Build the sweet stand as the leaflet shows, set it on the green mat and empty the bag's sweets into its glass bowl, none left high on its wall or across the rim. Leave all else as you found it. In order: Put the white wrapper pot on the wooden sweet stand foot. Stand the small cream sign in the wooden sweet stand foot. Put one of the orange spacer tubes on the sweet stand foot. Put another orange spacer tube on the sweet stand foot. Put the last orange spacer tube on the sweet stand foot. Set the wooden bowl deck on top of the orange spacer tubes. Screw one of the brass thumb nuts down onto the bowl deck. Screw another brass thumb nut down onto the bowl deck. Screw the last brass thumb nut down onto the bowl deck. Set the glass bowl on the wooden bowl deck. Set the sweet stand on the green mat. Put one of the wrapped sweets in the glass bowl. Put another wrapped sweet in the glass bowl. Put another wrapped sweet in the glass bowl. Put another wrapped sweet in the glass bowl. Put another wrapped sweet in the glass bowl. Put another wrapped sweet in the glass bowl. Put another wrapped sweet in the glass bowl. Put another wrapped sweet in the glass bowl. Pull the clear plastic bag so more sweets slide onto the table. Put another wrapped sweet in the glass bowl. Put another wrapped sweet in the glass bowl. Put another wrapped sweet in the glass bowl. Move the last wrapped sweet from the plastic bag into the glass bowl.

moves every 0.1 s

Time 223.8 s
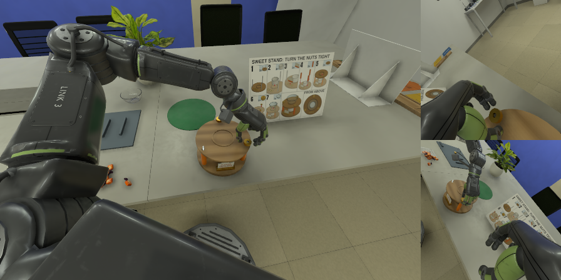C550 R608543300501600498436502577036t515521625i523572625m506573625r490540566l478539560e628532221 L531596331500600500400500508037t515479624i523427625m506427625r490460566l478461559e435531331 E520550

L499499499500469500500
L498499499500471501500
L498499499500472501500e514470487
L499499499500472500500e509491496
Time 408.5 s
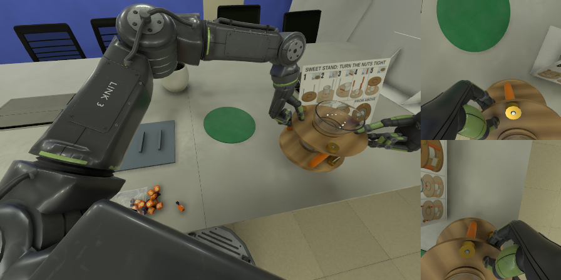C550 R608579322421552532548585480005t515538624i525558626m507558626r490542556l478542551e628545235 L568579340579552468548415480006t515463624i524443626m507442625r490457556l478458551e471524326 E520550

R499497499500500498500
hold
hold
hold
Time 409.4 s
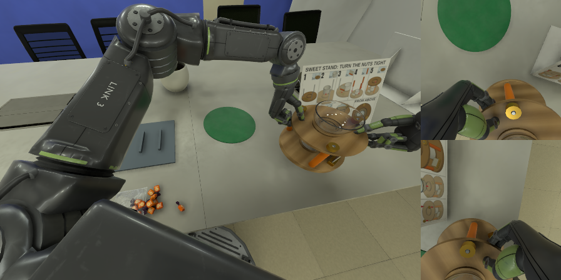C550 R608579322421553532549585480005t514538623i524558626m505558626r490543556l478542551e628544235 L568579340579553468549415480006t515463624i524443626m507442625r490457556l478458551e471524326 E520550

hold
Lt503484494m499512494
B500500501
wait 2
B500500501
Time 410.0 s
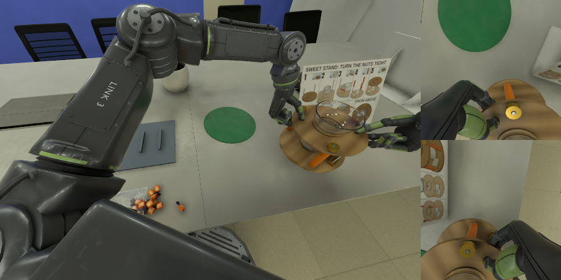C550 R608579322421553532549585480005t514538623i524558626m505558626r490543556l478542551e628544235 L568579340579553468549415480006t515463624i524443626m507443626r490457556l478458551e471524326 E520550

B500500502
B500500503
B500500503
B501500503
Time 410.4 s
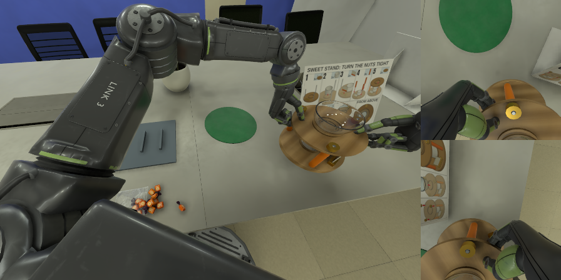C550 R608579322421553532549585480005t514538623i524558626m505558626r490543556l478542551e628544235 L568579340579553468549415480006t515463624i524443626m507443626r490457556l478458551e471524326 E520550

B501500504
B500500505
B500500505
B501500505
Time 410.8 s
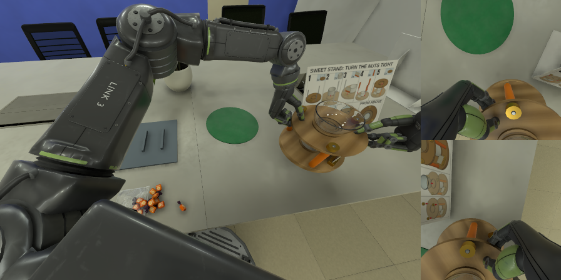C550 R608579322421553532549585480005t514538623i524558626m505558626r490543556l478542551e628544235 L568579340579553468549415480006t515463624i524443626m507443626r490457556l478458551e471524326 E520550

Li498512496m499512493 B501499506
B500499507
B500500507
B501500507
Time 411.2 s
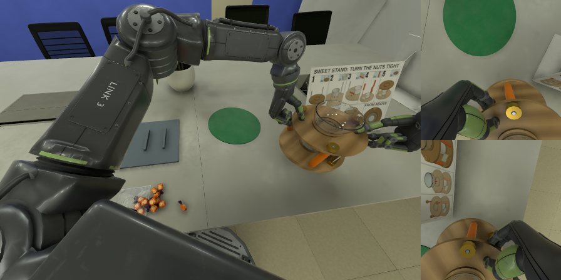C550 R608579322421553532549585480005t514538623i524558626m505558626r490543556l478542551e628544235 L568579340579553468549415480006t516463624i524443626m507443625r490457556l478458551e471524326 E520550

B501500508
B500500508
B500500508
B501500508
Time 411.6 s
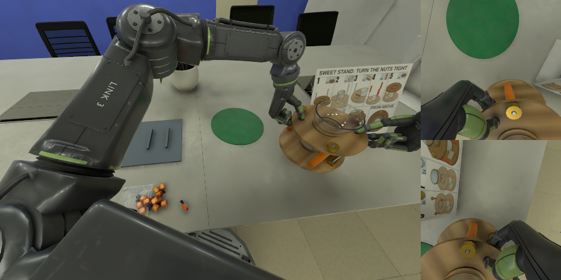C550 R608579322421553532549585480005t514538623i524558626m505558626r490543556l478542551e628544235 L568579340579553468549415480006t516463624i524443626m507443625r490457556l478458551e471524326 E520550

B501500509
B501499509
B501499509
Rt505516495m500486493 B501500509
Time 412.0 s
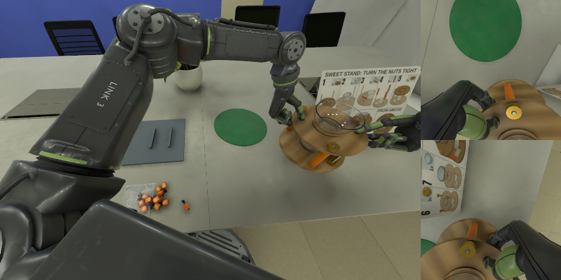C550 R608579322421553532549585480005t514538623i524558626m505558626r490543556l478542551e628544235 L568579340579553468549415480006t516463624i524443626m507443625r490457556l478458551e471524326 E520550

B500500509
Lm498513492 B500500509
B501500509
B501500509
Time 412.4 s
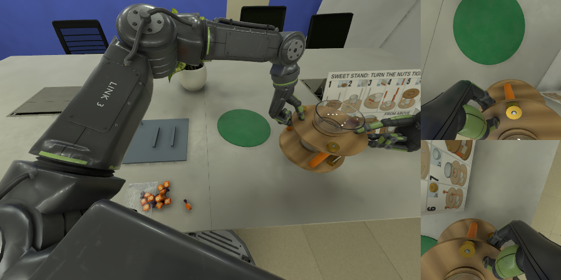C550 R608579322421553532549585480005t515538624i524558626m507558626r490543556l478542551e628544235 L568579340579553468549415480006t516464624i524443626m507443625r490457556l478458551e471524326 E520550

B501499509
L498498499 B501499509
B501500508
R499497499 B500500508
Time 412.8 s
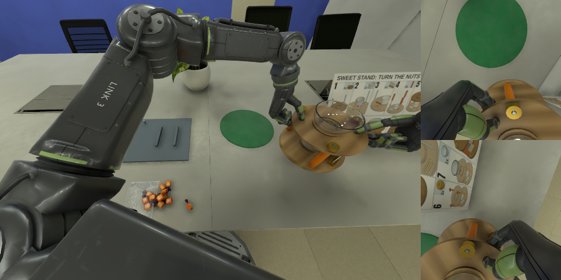C550 R608579322421553532549585480005t515538624i524558626m507558626r490543556l478542551e628544235 L568579340579553468549415480006t516464624i524443626m507443625r490457556l478458551e471524326 E520550

B500500508
B501500508
B501500507
B500500506
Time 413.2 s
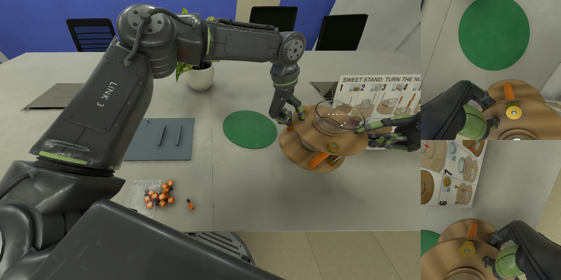C550 R608579322421553532549585480005t515538624i524558626m507558626r490543556l478542551e628544235 L568579340579553468549415480006t516464624i524443626m507443625r490457556l478458551e471524326 E520550

B500500506
B501500506
B501499506
B500499505
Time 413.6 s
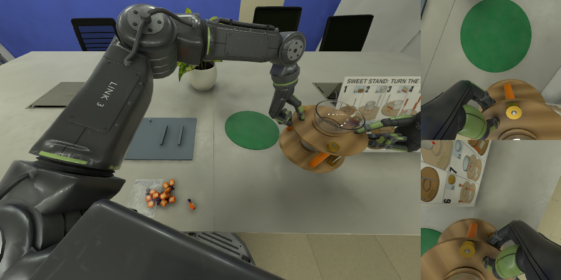C550 R608579322421553532549585480005t515538624i524558626m507558626r490543556l478542551e628544235 L568579340579553468549415480006t516464624i524443626m507443625r490457556l478458551e471524326 E520550

B500500504
B500500503
B500500503
B500500503
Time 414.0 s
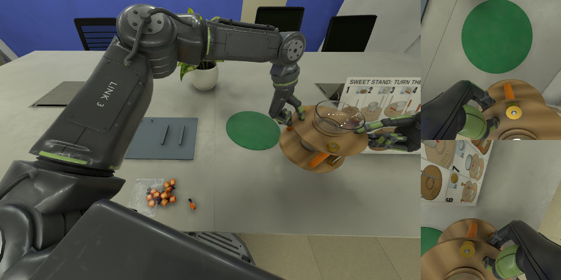C550 R608579322421553532549585480005t515538624i524558626m507558626r490543556l478542551e628544235 L568579340579553468549415480006t516464624i524443626m507443625r490457556l478458551e471524326 E520550

Rt505517494i498490497m499486492
B501500502
hold
hold
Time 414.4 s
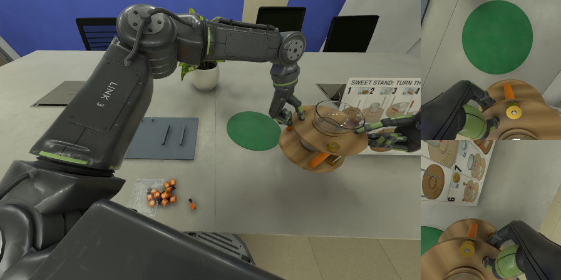C550 R608579322421553532549585480005t515538624i524559626m508558626r490543556l478542551e628544235 L568579340579553468549415480006t516464624i524443626m507443625r490457556l478458551e471524326 E520550

hold
hold
hold
B500500501
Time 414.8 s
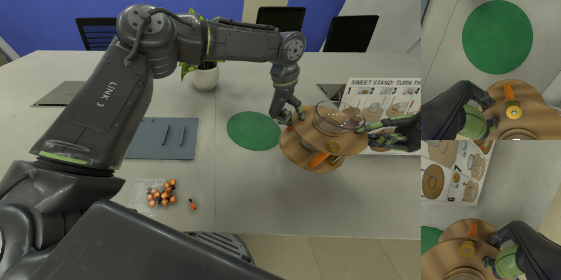C550 R608579322421553532549585480005t515538624i524559626m508558626r490543556l478542551e628544235 L568579340579553468549415480006t516464624i524443626m507443625r490457556l478458551e471524326 E520550

B500500502
B500500502
B500500503
Li498511496m498513492 B500500504
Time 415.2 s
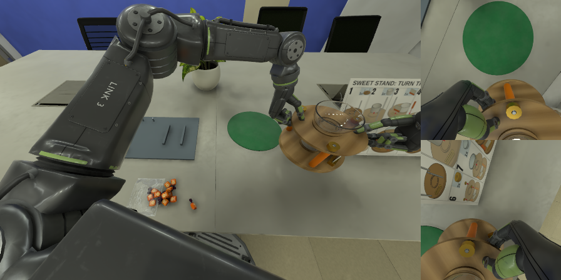C550 R608579322421553532549585480005t515538624i524559626m508558626r490543556l478542551e628544235 L568579340579553468549415480006t516464624i524443626m507443625r490457556l478458551e471524326 E520550

B500500504
B500500504
B500500505
B501500506
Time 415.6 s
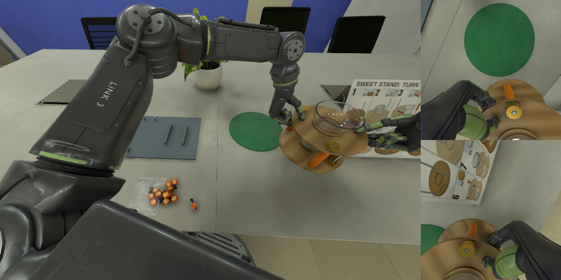C550 R608579322421553532549585480005t515538624i524559626m508558626r490543556l478542551e628544235 L568579340579553468549415480005t516464624i525443626m507443625r490457556l478458551e471524326 E520550

B501500506
B501499506
B500499507
B500500507
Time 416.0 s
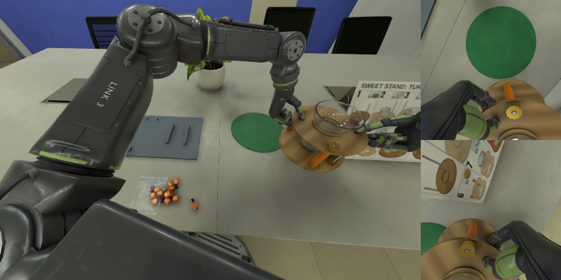C550 R608579322421553532549585480005t515538624i524559626m508558626r490543556l478542551e628544235 L568579340579553468549415480005t516464624i525443626m507443625r490457556l478458551e471524326 E520550

B501500508
Rt505517493m497485491 B501500508
B501500508
B501500508
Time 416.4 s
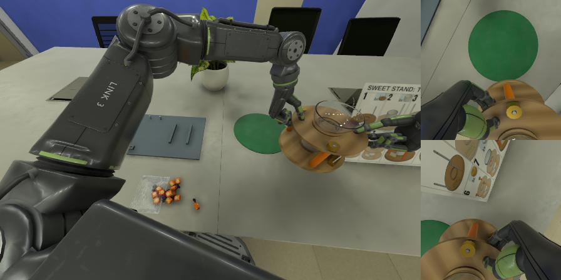C550 R608579322421553532549585480005t515538624i523559626m503557625r490543556l478542551e628544235 L568579340579553468549415480005t516464624i525443626m507443625r490457556l478458551e471524326 E520550

Rt506517494m501487493 B501500509
B500500509
B500499509
B501499509
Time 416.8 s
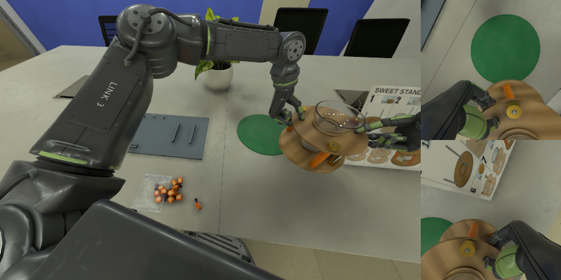C550 R608579322421553533549585480006t515538624i523559626m505557626r490543556l478542551e628545235 L568579340579553468549415480006t516464624i525443626m507443625r490457556l478458551e471524326 E520550

B501500509
B501500509
B501500509
B500500509
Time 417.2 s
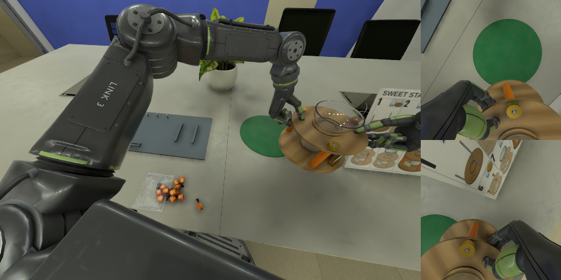C550 R608579322421553532549585480006t515538624i523559626m505557626r490543556l478542551e628544235 L568579340579553468549415480006t516464624i525443626m507443625r490457556l478458551e471524326 E520550

B500500509
B501499509
B501499508
B501500508
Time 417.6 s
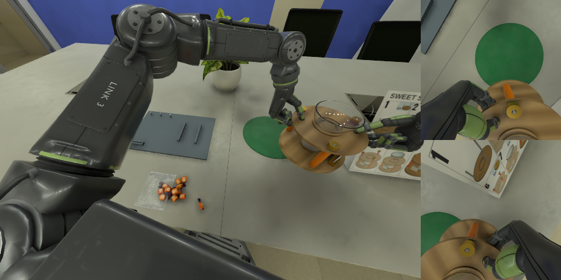C550 R608579322421553533549585480006t515538624i523559626m505558626r490543556l478542551e628545235 L568579340579553468549415480006t516464624i525443626m507443625r490457556l478458551e471524326 E520550

Rt504517493m500486492 B501500508
B500500508
B500500507
B500500506
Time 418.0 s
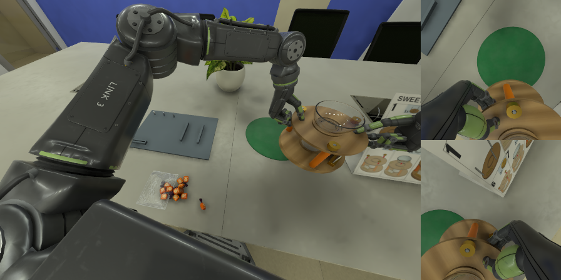C550 R608579322421553533549585480005t515538624i523559626m504557625r490543556l478542551e628545235 L568579340579553468549415480006t516464624i525443626m507443625r490457556l478458551e471524326 E520550

B501500506
B501500506
B501500506
B500500505
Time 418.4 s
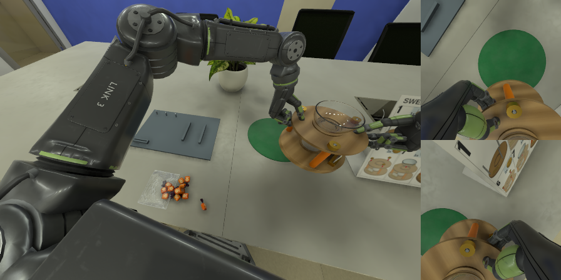C550 R608579322421553533549585480005t515538624i523559626m504557625r490543556l478542551e628544235 L568579340579553468549415481006t516464624i525443626m507443625r490457556l478458551e471524326 E520550

B500499504
B500499504
Rt504516494 B500500504
hold
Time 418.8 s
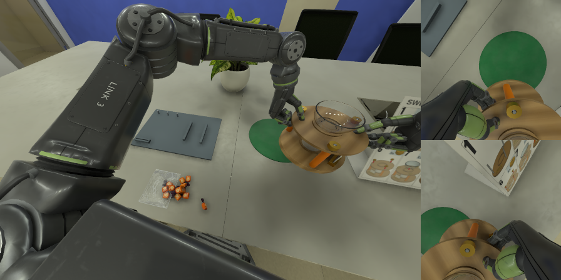C550 R608579322421553533549585480005t515538624i523559626m504557625r490543556l478542551e628545235 L568579340579553468549415480006t516464624i525443626m507443625r490457556l478458551e471524326 E520550

B500500502
hold
hold
hold
